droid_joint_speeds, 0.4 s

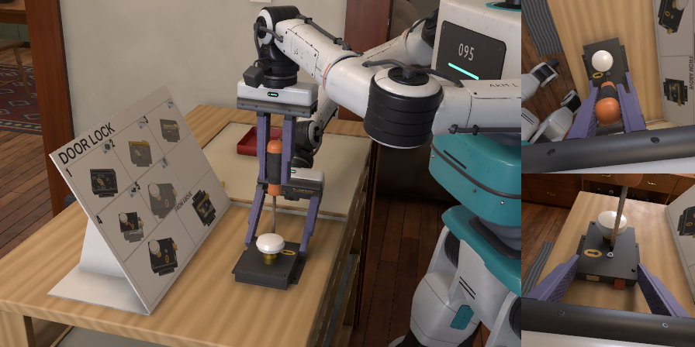R joints 38 57 -70 114 -110 24 -18, 441 -69 24, 37 73 -57, 89 -45 0, 95. L joints 90 2 -80 78 88 -100 -46, 453 -48 182, 0 0 -100, 85 -52 0, 29. Torso joints 383. Base. Camera 673 896 610, -18 -90 -40, -98 19 2

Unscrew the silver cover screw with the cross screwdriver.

[0.00, -0.01, -0.01, -0.01, 0.01, -0.01, -0.01, 0.34, 0.01, -0.01, -0.02, -0.02, 0.01, 0.01, -2.20, 0.99, 0.005, 0.000, 0.000, 0.000]
